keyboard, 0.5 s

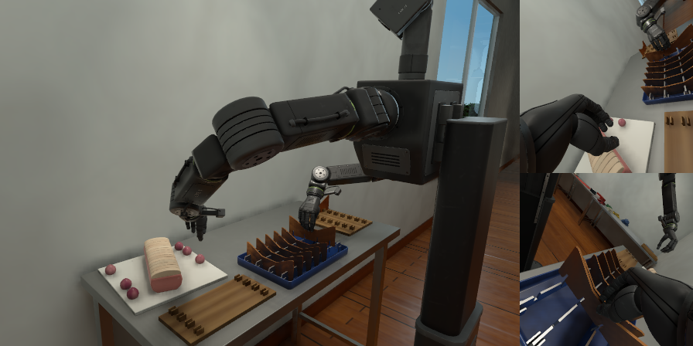R 197 479 1190, -2 100 -8, -47 -8 -88, 0, tips 13 33 105, 18 47 105, 4 44 106, -11 41 103, -23 42 92. L -154 377 884, -1 97 26, 3 26 -97, 16, tips 13 -25 105, 18 -54 105, 4 -54 105, -11 -54 102, -24 -55 92. Base. Camera 572, 0 23 97, 100 -2 0

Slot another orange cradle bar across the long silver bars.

R> f9 i1 e2 j1 L> x1
